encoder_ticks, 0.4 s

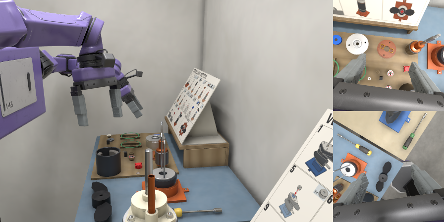R joints 124 46 77 121 -37 -112 -31, 413 -146 335, 13 -11 -98, -63 -77 0, 94. L joints 133 97 44 139 35 84 28, 444 338 220, 52 5 -85, 9 -100 -1, 94. Torso joints 746. Base. Camera 598 -827 535, -3 97 -26, 100 3 0
3455,2569,2922,3430,1627,770,1690,94,3557,3151,2544,3625,2445,3008,2371,94,746,0,0,2048

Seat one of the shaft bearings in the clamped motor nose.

3455,2570,2922,3431,1627,770,1690,94,3461,3245,2283,3622,2090,2611,2580,44,746,0,0,2048
